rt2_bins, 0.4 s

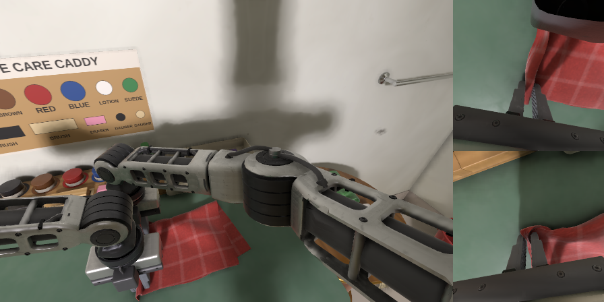R 463 134 795, 0 3 -100, 9 -100 -3, 10. L 341 121 795, 0 2 -100, 8 -100 -2, 13. Base. Head -10 37. Camera 124 -16 1265, 79 -14 -60, -17 -99 0

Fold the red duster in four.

0 128 128 128 128 128 128 242 129 126 131 126 127 127 231 128 128 128 128 128
